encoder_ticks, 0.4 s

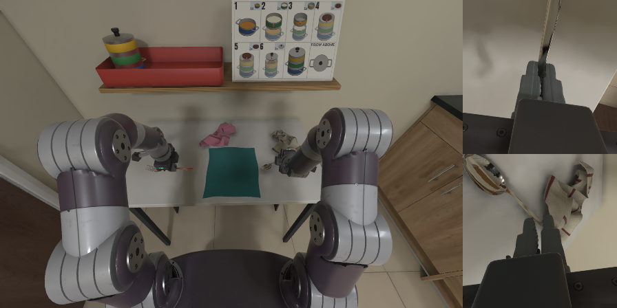R joints 5 21 16 124 0 -30 -90, 528 -228 93, 75 -6 -66, 66 -5 75, 9. L joints 9 6 32 98 4 30 -103, 463 247 107, 24 0 -97, -97 0 -24, 7. Torso joints 562. Base. Head 0 48. Camera 21 0 686, 67 0 -74, 0 -100 0
2103,2291,2234,3456,2045,1706,1026,9,2154,2113,2415,3166,2095,2390,878,7,562,0,0,2048,2047,2594

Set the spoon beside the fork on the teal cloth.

2095,2324,2183,3385,2033,1904,998,20,2154,2113,2415,3166,2095,2390,879,4,562,0,0,2048,2047,2594
